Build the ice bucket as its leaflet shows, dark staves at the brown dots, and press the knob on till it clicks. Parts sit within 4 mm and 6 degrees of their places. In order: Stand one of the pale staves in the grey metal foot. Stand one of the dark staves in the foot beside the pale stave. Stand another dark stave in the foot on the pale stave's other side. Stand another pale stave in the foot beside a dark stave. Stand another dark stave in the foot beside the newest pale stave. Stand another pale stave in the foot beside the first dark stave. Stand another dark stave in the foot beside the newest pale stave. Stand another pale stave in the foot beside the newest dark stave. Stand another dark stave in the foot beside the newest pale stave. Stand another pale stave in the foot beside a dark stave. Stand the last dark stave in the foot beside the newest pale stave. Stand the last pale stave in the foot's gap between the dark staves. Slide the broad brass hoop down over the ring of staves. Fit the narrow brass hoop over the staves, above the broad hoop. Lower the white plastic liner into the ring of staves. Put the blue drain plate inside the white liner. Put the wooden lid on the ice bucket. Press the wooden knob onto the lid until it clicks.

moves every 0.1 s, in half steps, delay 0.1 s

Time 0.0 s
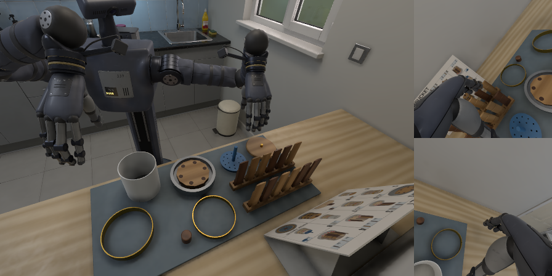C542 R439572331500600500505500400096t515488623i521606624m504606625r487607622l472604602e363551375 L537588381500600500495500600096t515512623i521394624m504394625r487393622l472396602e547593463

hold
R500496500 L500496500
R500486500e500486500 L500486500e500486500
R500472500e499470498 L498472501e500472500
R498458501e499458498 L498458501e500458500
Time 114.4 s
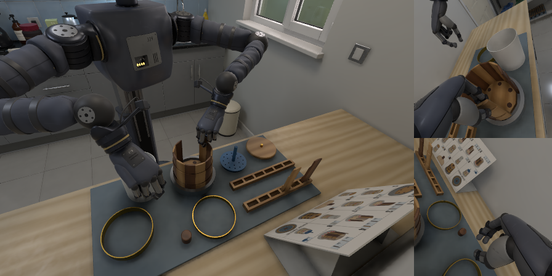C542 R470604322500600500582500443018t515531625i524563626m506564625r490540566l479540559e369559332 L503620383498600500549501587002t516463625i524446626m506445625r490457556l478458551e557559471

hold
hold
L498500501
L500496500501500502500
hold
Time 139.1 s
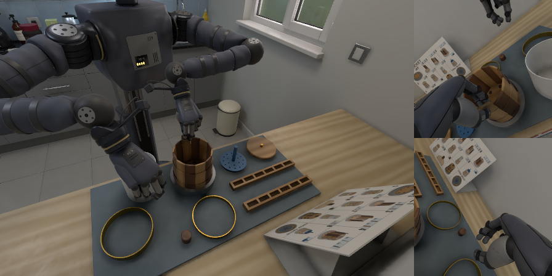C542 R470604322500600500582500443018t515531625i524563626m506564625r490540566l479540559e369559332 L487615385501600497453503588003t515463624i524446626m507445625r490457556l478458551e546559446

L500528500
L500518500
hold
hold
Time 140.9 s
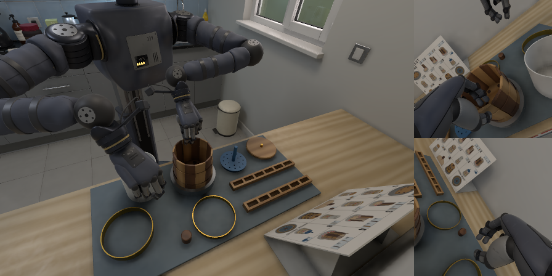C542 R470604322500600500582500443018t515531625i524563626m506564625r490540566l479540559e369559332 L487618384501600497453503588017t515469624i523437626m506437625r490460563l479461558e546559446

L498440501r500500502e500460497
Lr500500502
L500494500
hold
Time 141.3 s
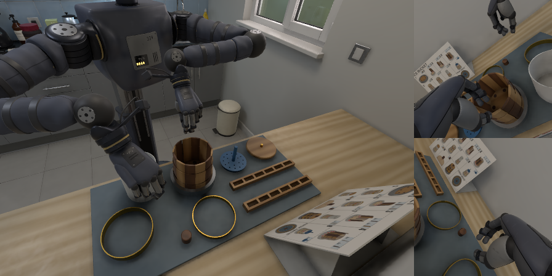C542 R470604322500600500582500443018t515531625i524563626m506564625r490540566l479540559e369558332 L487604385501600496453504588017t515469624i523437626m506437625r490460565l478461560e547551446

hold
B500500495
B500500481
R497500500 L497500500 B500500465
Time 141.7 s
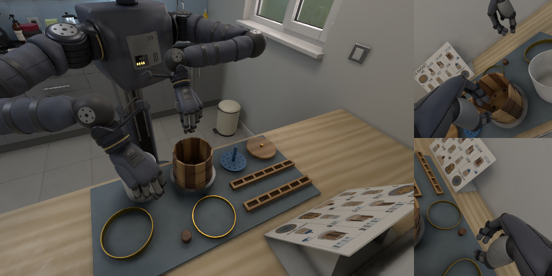C542 R469604322500600500582500443018t515531625i524563626m506564625r490540566l479540559e368559332 L487605384501600497453503588017t515469624i523437626m506437625r490460566l478461560e547551445

B500500458
B500500464
B500500481
R505498504 L505500504
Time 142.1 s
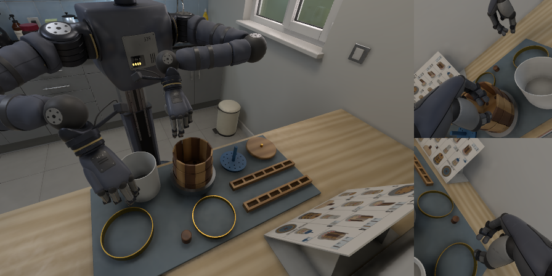C542 R454604318500600501575500434018t515531625i524563626m506564625r490540566l479540559e355558339 L477605378501600497463503593017t515469624i523437626m506437625r490460566l478461560e544551432

L508500504500500500500
hold
hold
hold
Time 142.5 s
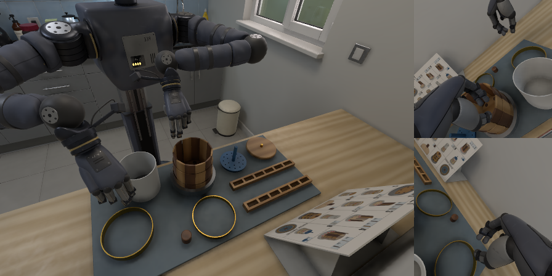C542 R454604318500600500575500434018t515531625i524563626m506564625r490540566l479540559e354559340 L478605378501600497464503593017t515469624i523437626m506437625r490460566l478461560e544551431

R496500498
hold
hold
hold
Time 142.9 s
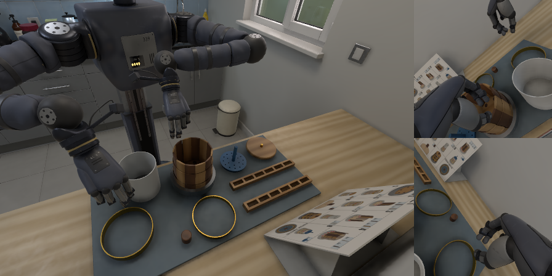C542 R453604317500600500575500434018t515531625i524563626m506564625r490540566l479540559e354558340 L477605378501600497464503593017t515469624i523437626m506437625r490460566l478461560e544551431

hold
Lt500503501i500496501m500502499
Lt500514502i499483503m499512489
Lt500529501i498468501m499521471
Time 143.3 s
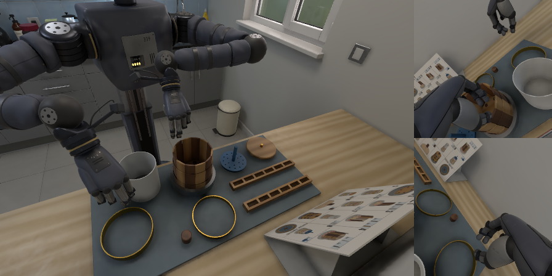C542 R453604318500600500575500434018t515531625i524563626m506564625r490540566l479540559e354558340 L477605378501600497464503593018t515470625i523436626m506437625r490460566l478461560e544551431

Lt500537498i494465497m500517457
Lt500530496i494474495m501507463
Li494487497
hold
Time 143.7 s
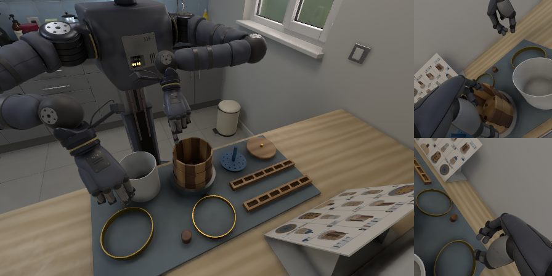C542 R453604318500600500575500434018t515531625i524563626m506564625r490540566l479540559e354558340 L477605378501600497464503593062t515506625i518399625m505458582r490460566l478461560e544551431

Lt500502500m500500498
hold
Lm500500499
Ri500501500
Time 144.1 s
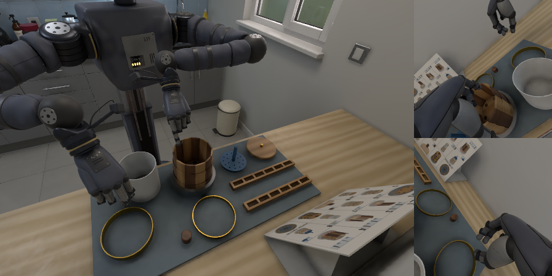C542 R453604318500600500575500434018t515531625i524563626m506564625r490540566l479540559e354558340 L477605378501600497464503593071t515512623i515396624m506457575r490460566l478461560e544551431

Rt499494501i499508501m500495497
Rt499481502i497522502m499484484
Rt500467500i495533500m499480466
Rt501464498i496534497m499488459
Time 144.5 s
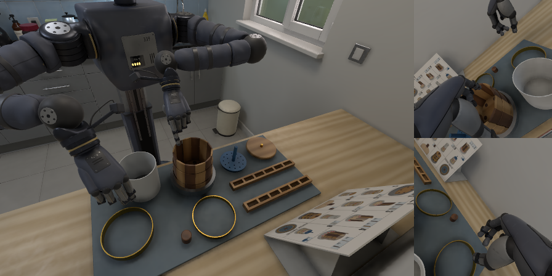C542 R453604318500600500575500434031t514519626i522578628m506552615r490540566l479540559e354558340 L477605378501600497464503593071t515512623i515396624m506457574r490460566l478461560e544551431

Rt501474497i494522496m501495469
hold
Rm501499494
Rm500500496
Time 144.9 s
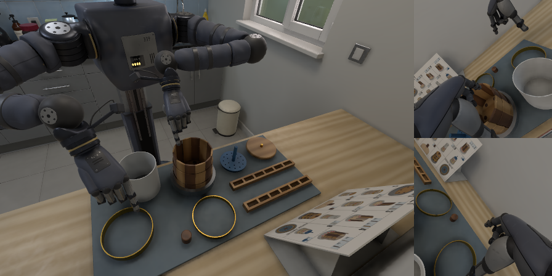C542 R453604318500600500575500434071t515489623i516605624m506543578r490540566l479540559e354558340 L477605378501600497464503593071t515512623i515396624m506457574r490460566l478461560e544551431

Rm500501497
hold
R495508496t499513502i499486502 L499504486500500503500t501487501i500508501
R483526491t499517502i499483502 L498512461499500506500t501484501i500512501
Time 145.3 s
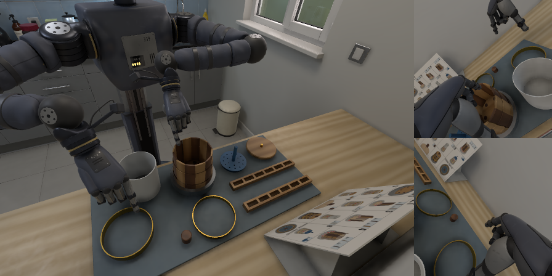C542 R453604318500600500575500434071t516488623i516605624m506544574r490540566l479540559e354558340 L477605378501600497464503593070t515512623i515396624m506457574r490460566l478461560e544551431

R467546480503502498500t500515501i500485501 L498524428496500511500t500486501i500512501
R454564470508508491500t500510500i500489500 L497532401495502519500t500488500i500506499
R445578464515514483500t500508500i500496500 L499540387494502522500t500493500i500508499e486538488
R440584465523520477500t500504500i500496500 L502544382494500525500t500494500i500508500e479538483
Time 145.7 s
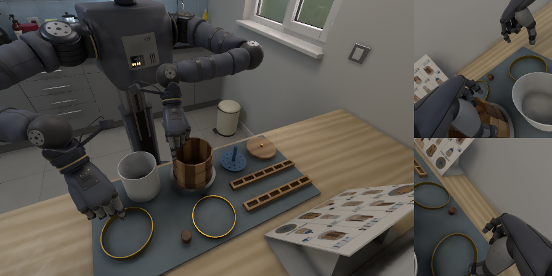C542 R445615313504600505572500431043t515506625i515586626m506544574r490540566l479540559e348559343 L476610361490599495464501593045t515493625i515410626m506457574r490460566l478461560e542557430

R439586464526524472500t500503500i500497500 L499552384493500523500t500496500i500502500m500500499l500500499e470544478
R440586465524526469500t500500499i500498500 L494564391494500515500t500490500i500505500m500500497r500500497l500500497
R447578470519522472500t500505500i500494500m500500498r500500498l500500499 L482576402496500508500t499500500i500501500m500499500r500500499l501500500
R459564476514516479500t500499500i500499500m500500501r501500500l500499500 L467586415t500497500i500506500m500500499r500500499l501500500
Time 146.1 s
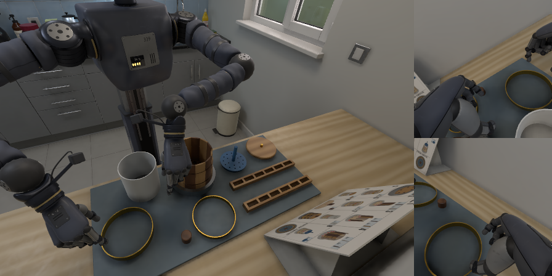C542 R434634306527594520559500419038t515510624i515583626m506544574r490540566l479540559e340559349 L475623336477597492465499594033t515485625i515417626m506457573r490460565l478461558e534565424

R474544482507510487500t500504500i500495500m500500499r500500499 L460584432t500504500i499500500m500500502r500500502l500500501e419566467
R487526493504504495500t500499500i500502500m500500501r500500501 L464574450i500499500l500500501e426566479
R497510500 L475554471e445552492
L489530489e471536502
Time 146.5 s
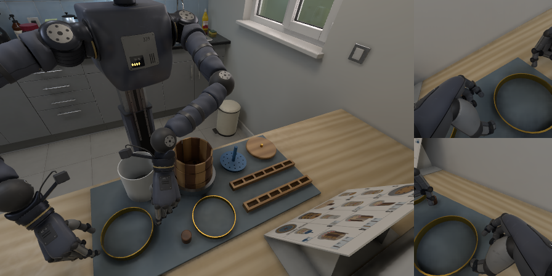C542 R429642303536591523554500416034t515512625i515580626m506544574r490540566l479539559e339561350 L467640323476597492465499594035t515488625i515418626m506457574r490460566l479461559e518578416

Ri500502500 L498512497
R501500502
hold
hold
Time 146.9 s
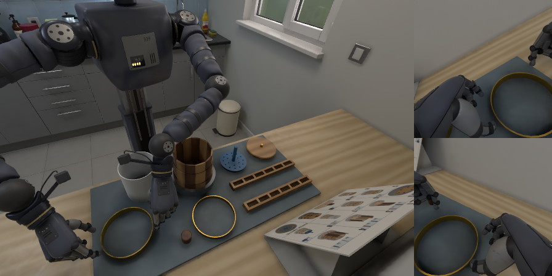C542 R429642303535591523554500416037t515511625i515582626m506544574r490540566l479539559e339561350 L466642322476597491465500594036t515488625i515417626m506457574r490460566l479461560e514583416

R500514500 L498516501
R500528500 L500530503
R500534500 L500536503
R499534498 L500534500
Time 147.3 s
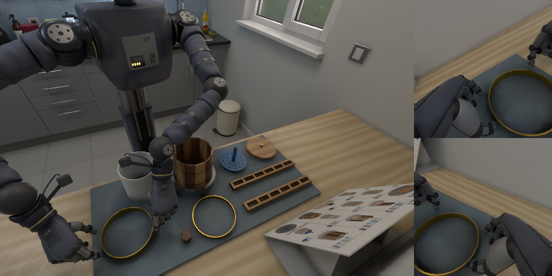C542 R429646303535591523554500416037t515511625i515582626m506544574r490540566l479539559e340562350 L466646322476597491465500594036t515488625i515417626m506457574r490460566l479461560e513584416

R498530501 L500532500
R501526502 L500524500
R505514504 L492512499
R511504507 L486504495498500501500
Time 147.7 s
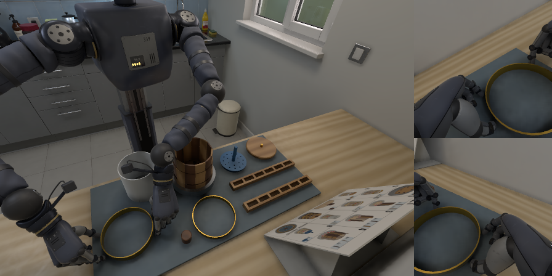C542 R429653303535591523554500416037t515511625i515582626m506544574r490540566l479539559e342566349 L466653322476597491465500594036t515488625i515417626m506457574r490460566l479461560e510588417

R515500509 L484500495
R513498507 L486500495
R509498505
R506498505 L493496498i500501500
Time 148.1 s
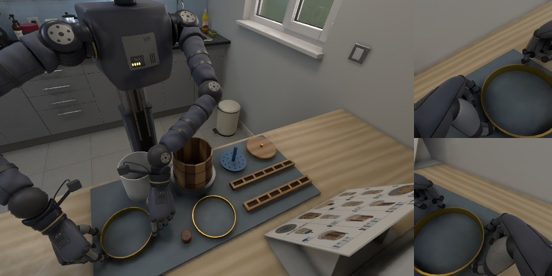C542 R431653304535591523554500416038t513511625i514583626m506544574r490540566l479539559e343567348 L464653321476597491464500593037t514489624i515417626m506457574r490460566l479461560e508588416

R506486505t503501500i501499500 L494484499
R509468505 L498466501t503499500
R525448506499496498500m500500499r500500499 L513448507498496504500t503498500i501501500m500500499r500500499l500500499e532478503
R545436509499492498500l500501499 L528436516498492504500e551472511
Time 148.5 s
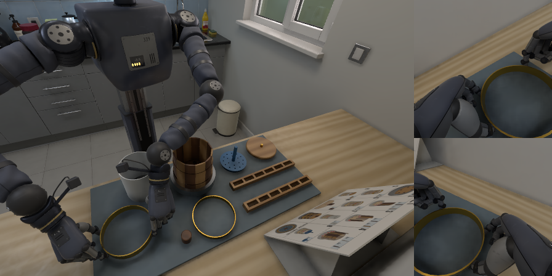C542 R432649305535591523554501416038t512510624i514583625m506544574r490540566l479539559e342565349 L464649321476597491464500593039t512490624i514417626m506457574r490460566l479461560e509587416

R560426512502488499500 L544426521498490507500m500500498
R569418515502488499500e519488482 L552420525498488507500r500500499
R573416516499486498500 L556418527496488508500
R572418520499486498500 L554418531496488508500
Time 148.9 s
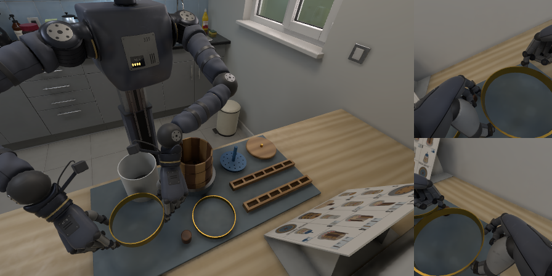C542 R444633307533591526561500420038t512510624i514583625m506544573r490540565l479540558e344563347 L474633326473595487456500590038t512490624i514417625m506456573r490460565l478461559e522582420

R569418530502486499500 L552418541498488507500e562468538
R565420538502488499500 L548420549498490507500e562464541
R562430553500488500500 L545432561496490508500
R561442569500486500500 L543446578496488505500
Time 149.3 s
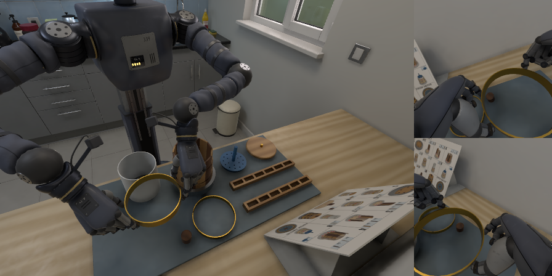C542 R457617313531591528568500426038t512510624i514583625m506544573r490540565l479540558e349562343 L486617335470594482448500586038t512490624i514416625m506457572r490460565l478461559e535576429

R558458581502486499500 L540460591496488505500
R556472588502486499500 L539474596496488508500
R555482591502488499500 L538484597498490507500e549502589
R554488592500490500500 L538490597496490505500e544496593
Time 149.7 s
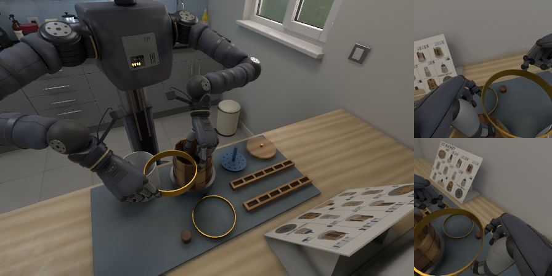C542 R469609329528591531574500433038t512510624i514583625m506544573r490540565l479540558e355563340 L495610354468592476440500580039t512490624i514416625m506457572r490460565l478461559e547575445

R552494594499492498500 L539496596e540492598
R549498596 L541500592e533492601
R542504587502498499500 L535504581e524490593
R534508570 L527508565
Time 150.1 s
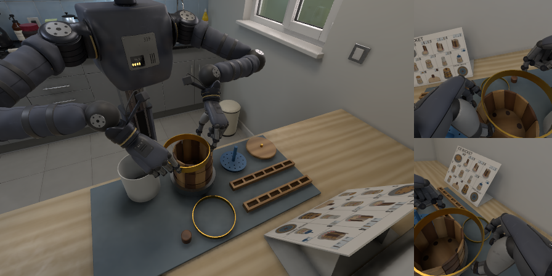C542 R479609348527591532577500436038t512510624i514583625m506544573r490540565l479540558e365567336 L505609374468591473437501578039t512490624i514416625m506457572r490460565l478461559e556574466

R520510542 L514508537
R509508518 L503506513
R502504506 L496504501
hold
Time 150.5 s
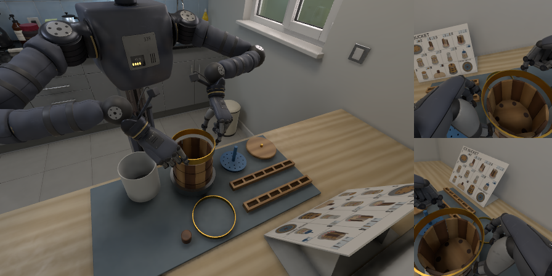C542 R483611355527591532577500436038t512510624i514583625m506544573r490540565l479540558e371570335 L508611381468591474437500578039t512490624i514416625m506457572r490460565l478461559e558573477

hold
hold
R504498505501500502500 L498498501500500503500
R505500504 L499502498501500504500
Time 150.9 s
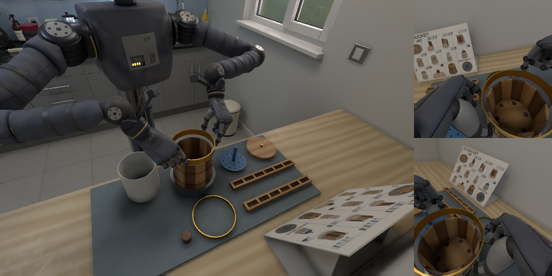C542 R482611355527591532577500436038t512510624i514583625m506544573r490540565l479540558e371570335 L508611381467591474437500578039t512490624i514416625m506457572r490460565l478461559e558573477

R504510502 L498510497
R502518503 L496518498
R502526506 L497526500
R502530506 L496530501
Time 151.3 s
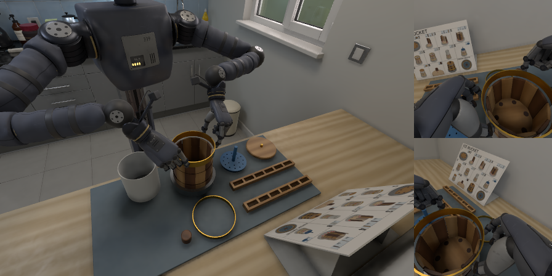C542 R483614355526591533577501436039t512510624i514583625m506544573r490540565l479540558e372571335 L508614381466590474437499578039t512490624i514416625m506457572r490460565l478461559e558574478

R501536504 L497536500
R501540504 L496540498
R502536503 L496534498
R502528503 L494528499
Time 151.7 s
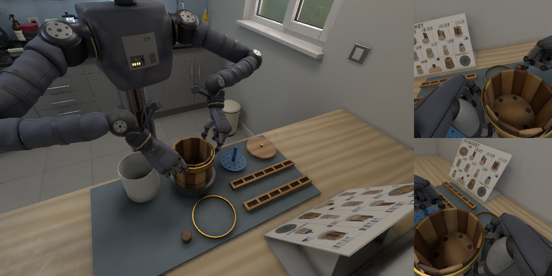C542 R483622355526591533577501436039t512510624i514583625m506544573r490540565l479540558e372575337 L508623381466590474437499578039t512490624i514416625m506457572r490460565l478461559e556578479

R501528504e503506500 L494528499e496508498
R501534504 L494532499
R502538503 L496538498
R501544504 L496544498
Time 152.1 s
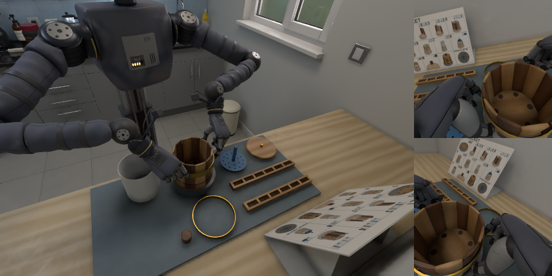C542 R483629355526591533577501436039t512510624i514583625m506544573r490540565l479540558e372577337 L508629381466590474437499578039t512490624i514416625m506457572r490460565l478461559e555581479

R502544506 L497544500
R502538506 L497538500
R502522503 L496522501
R502508503 L494506499
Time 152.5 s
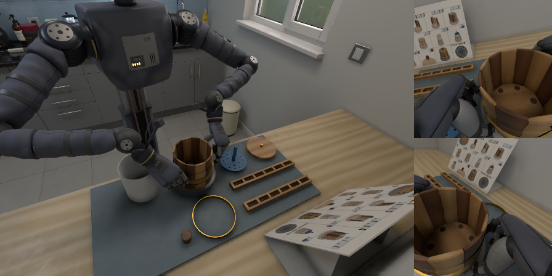C542 R483638355526591533577501436039t512510624i514583625m506544573r490540565l479540558e372581339 L508638381466590474437499578039t512490624i514416625m506457572r490460565l478461559e553585480

hold
hold
R495500496t503502500m500500499r500500499 L505500506l501500499
R489500489i501500500 L513500513t503499500i501501500
R487498483t502500500i500501500m500500501r500500501l500500501 L517500515t502501500i501499500m500500501r500500501l500500501
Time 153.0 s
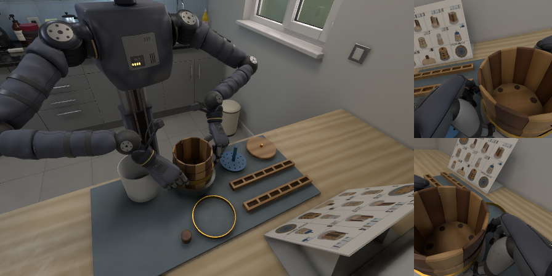C542 R482638355526591533577501436039t513510624i515583625m506544573r490540565l479540558e372582339 L509638381466590474437499578038t513490624i515416625m506457572r490460565l479461559e553586481

R487496483501500502500t501497500i500503500 L515496513t500503500i500497500m500500502
R488486484t500497500 L516484511
R494474482 L516472505t500499500i500501500e512474509
R510478467 L523470490500502500500m500500499l501500500
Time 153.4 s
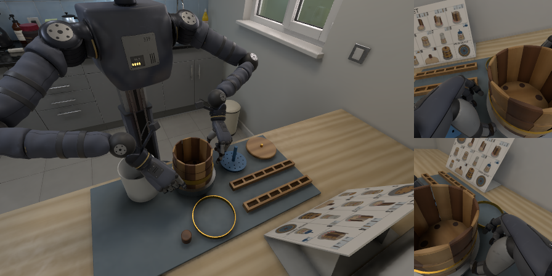C542 R480637351526591533577502436041t515509624i515585626m506544574r490540566l478540559e369579339 L512637384466590474437499578040t515491624i515415625m506457574r490460566l478461559e554583485

R526490449 L534474471500506500500i500503500m501500500
R545504424497502502500e545492486 L549484442499510498500t500498500i500501500m500500499
R558514405491506505500e563494484 L558492417499510498500t500501500m500500501
R560522398486510511500 L551506400500510500500t500499500i500501500m499500500
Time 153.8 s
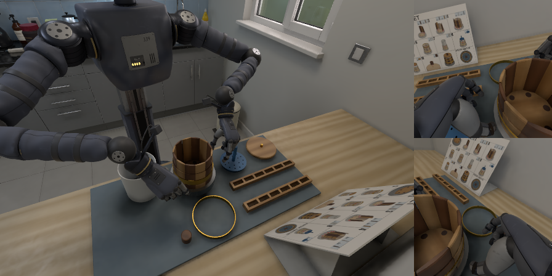C542 R485634341525591532577502436041t515508624i515585626m506544574r490540566l478540559e374577337 L519632378465590475441499581037t515489624i515417625m507457574r490460566l479461559e557578482

R556524403483512513500 L539518391500510500500m500500501
R547528420486512511500 L528526390499506498500e478504400
R536528439489508506500 L522534394e470508402
R521522466492504503500 L514538413
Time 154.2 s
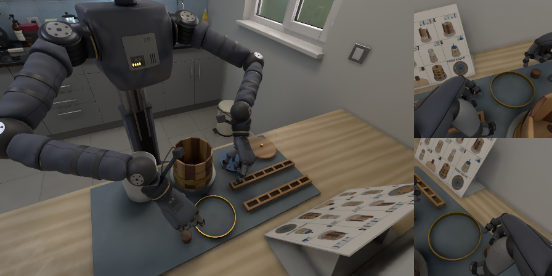C542 R497640320520596522572501430041t515508624i515585626m506544574r490540566l478540559e390577335 L528635355463590478446499584036t515489624i515418625m506457574r490460566l479461559e555577463

R509514485 L509536437
L506528465
R498502501 L503516488
L500508500
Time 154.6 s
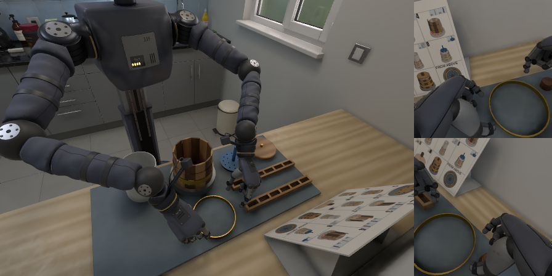C542 R500643315518597519571500429041t515508624i515585626m506544574r490540566l478540559e395578335 L531642340464590477446500584036t515489624i515418625m506457575r490460566l479461559e548580450

hold
hold
L500500500
R500502500t500503500i500497500 L500502500
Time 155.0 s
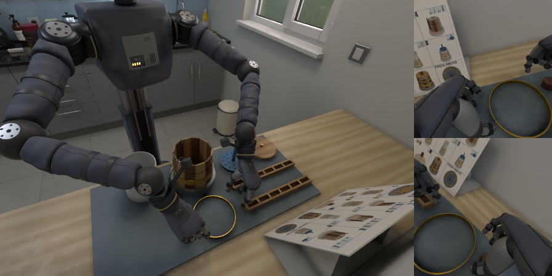C542 R500643315518597518570500429041t515508624i515585626m506544574r490540566l478540559e395579336 L531643340464590477446500584036t515489624i515418625m506457575r490460566l479461559e548580449

R500514500t500502500i500499500 L498514501
R500526500t500503500i500497500 L498528501
R498534501i500499500 L498534501
R501534502t500501500 L499534498
